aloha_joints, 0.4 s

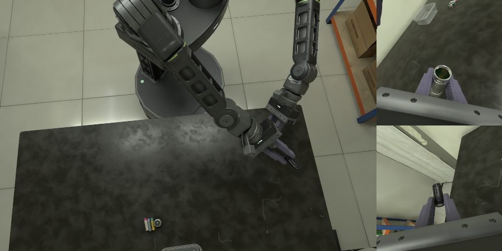R joints 16 21 2 107 106 13 86, 697 -278 246, 84 21 -51, -18 -77 -61, 22. L joints 5 73 44 71 -26 29 78, 623 -221 124, 16 -77 -62, -74 33 -58, 27. Torso joints 527. Camera 562 -594 1064, -19 24 -95, 78 63 0
[0.086, 1.282, 0.766, 1.245, -0.453, 0.506, 1.357, 0.24, 0.274, 0.361, 0.031, 1.873, 1.857, 0.229, 1.501, 0.20, 0.527]

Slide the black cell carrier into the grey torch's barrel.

[0.161, 1.305, 0.849, 1.200, -0.529, 0.622, 1.152, 0.00, 0.343, 0.247, 0.231, 2.026, 1.773, 0.041, 1.833, 0.00, 0.528]
